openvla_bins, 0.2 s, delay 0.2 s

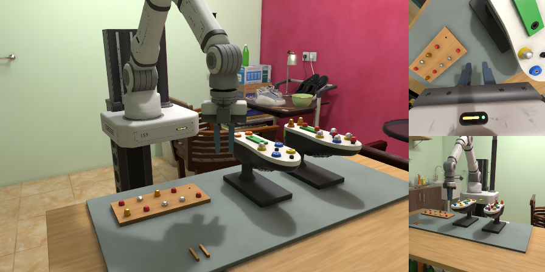R 52 30 812, 2 95 31, 99 2 -12, 23. Base. Camera 445, -2 -95 -30

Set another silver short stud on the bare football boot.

101 146 131 127 54 104 53 128 128 128
